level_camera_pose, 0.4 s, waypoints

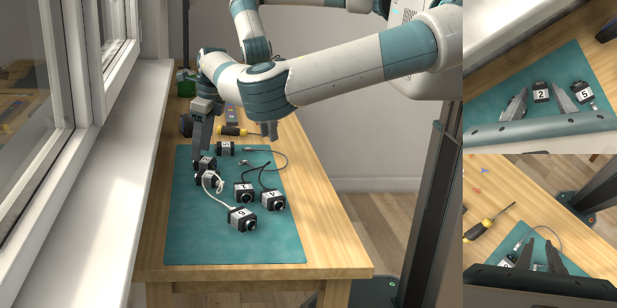R 126 535 1295, 20 97 14, 57 0 -82, 30. L -71 557 1215, -13 99 4, 32 0 95, 62. Base. Camera 611, 1 42 91, 100 -3 0
R532634574520597514557500418030 L482639554487599504532500595062 B500500500

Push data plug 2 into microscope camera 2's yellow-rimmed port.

L482648554487599504532500595062
